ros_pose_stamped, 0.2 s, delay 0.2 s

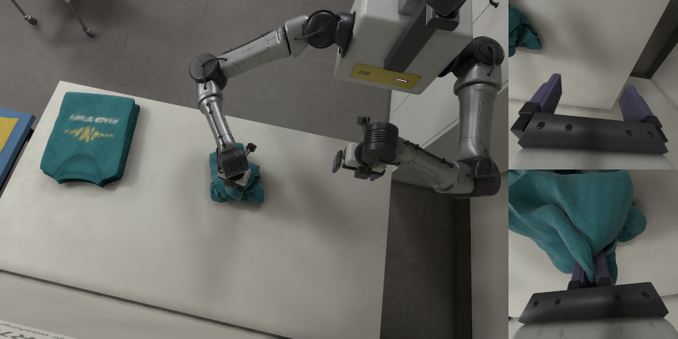R 483 -403 111, 0 0 -100, 17 99 0, 10. L 443 -71 329, 0 0 -100, 0 100 0, 94. Base. Camera 794 -305 1138, -34 -4 -94, -21 98 3
right_pose: {position: {x: 0.4826, y: -0.4034, z: 0.1113}, orientation: {x: 0.086, y: 0.996, z: 0.000, w: 0.000}}
right_gripper: {position: 0.0103}
left_pose: {position: {x: 0.4430, y: -0.0706, z: 0.3286}, orientation: {x: 0.001, y: -1.000, z: 0.000, w: 0.000}}
left_gripper: {position: 0.0940}
base: {forward: 0.0000, left: 0.0000, turn_left: 0.000}

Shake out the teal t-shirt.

right_pose: {position: {x: 0.4823, y: -0.4011, z: 0.2000}, orientation: {x: 0.086, y: 0.996, z: 0.000, w: 0.000}}
right_gripper: {position: 0.0057}
left_pose: {position: {x: 0.4432, y: -0.0709, z: 0.3288}, orientation: {x: 0.001, y: -1.000, z: 0.000, w: 0.000}}
